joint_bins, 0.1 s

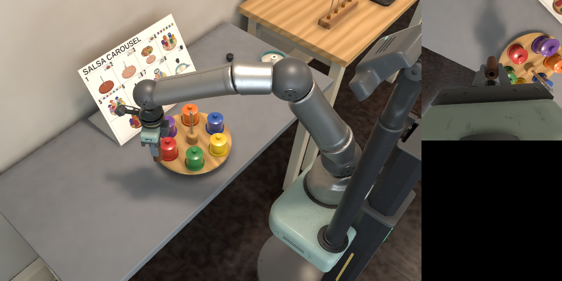R joints -52 26 -18 88 8 67 -3, 463 341 196, 0 0 -100, 59 -81 0, 26. Torso joints 467. Base. Camera -180 816 1203, 42 -47 -78, -74 -67 0

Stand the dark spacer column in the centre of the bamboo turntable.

131 121 124 132 128 130 127 34 128 128 128 128
